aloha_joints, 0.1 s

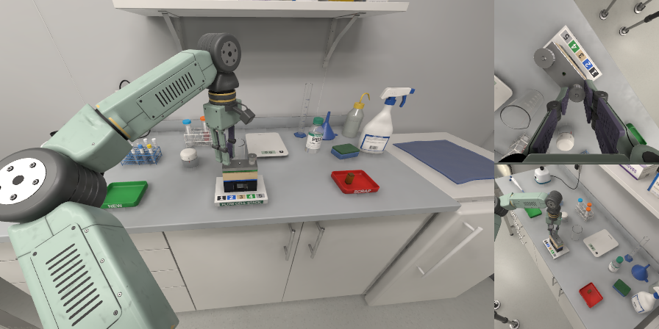R joints -32 113 65 91 65 112 78, 667 -152 147, 0 0 -100, -53 85 0, 24. Torso joints 572. Base. Camera 237 -34 419, 76 -32 -57, -39 -92 0
[-0.550, 1.966, 1.141, 1.585, 1.135, 1.957, 1.368, 0.20, 0.572, 0.000, 0.000, 0.000]

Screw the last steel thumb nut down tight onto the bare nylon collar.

[-0.547, 1.958, 1.134, 1.584, 1.141, 1.966, 1.843, 0.15, 0.572, 0.000, 0.000, 0.000]
